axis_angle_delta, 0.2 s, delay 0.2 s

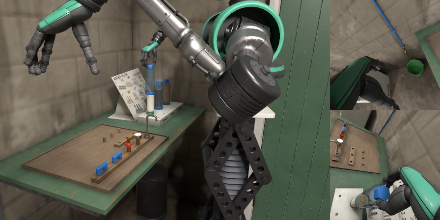R 379 -555 342, 0 0 -100, 76 65 0, 32, tips 15 21 124, 24 68 125, 7 68 125, -10 42 56, -22 42 51. L 418 426 462, 0 0 -100, -100 0 0, 96, tips 15 12 123, 21 -106 124, 4 -106 125, -13 -107 122, -28 -104 102. Base. Camera 173 944 542, 7 -95 -30, -100 -8 1

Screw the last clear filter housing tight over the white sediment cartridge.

right position: 0.0 0.0 -6.3; gripper: 1.7; thumb: 0.1 2.1 -0.6; index: -0.2 -1.0 -0.3; middle: -0.1 -1.2 -0.4; ring: 0.0 -0.1 0.1; little: 0.0 0.0 0.0
left position: 0.0 0.0 0.0
base: 0.0 0.0 0.0
